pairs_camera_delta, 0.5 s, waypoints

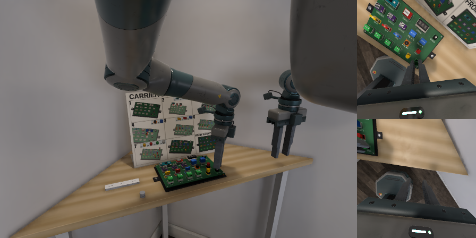R 371 123 722, 1 95 32, 93 -12 34, 40. L 147 168 747, -4 94 35, 41 -30 86, 13. Base. Camera 449, 0 -95 -32

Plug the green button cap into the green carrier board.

R: position x=+0 y=+0 z=+0 rotation rx=+0.0 ry=+0.0 rz=+0.1 | L: position x=+0 y=+11 z=+3 rotation rx=+0.0 ry=+0.3 rz=+0.1 grip=-12 | base forward=+0 left=+0 turn_left=+0.0
